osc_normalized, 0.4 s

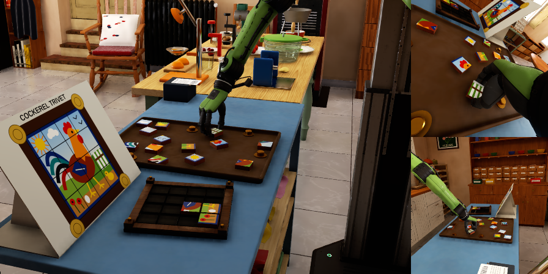R 153 -614 28, -1 2 -100, 88 -48 -2, 40, tips 15 18 124, 24 73 126, 6 73 125, -10 40 63. Base. Camera 1614 -217 605, -89 -26 -37, -28 96 1

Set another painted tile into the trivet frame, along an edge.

[0.268, -0.061, 0.203, -0.022, 0.027, -0.104, 0.48, 0.000, 0.000, 0.000, -0.004, -0.010, -0.001, 0.000, -0.009, -0.001, 0.000, 0.000, -0.020, 0.000, 0.000, 0.000]
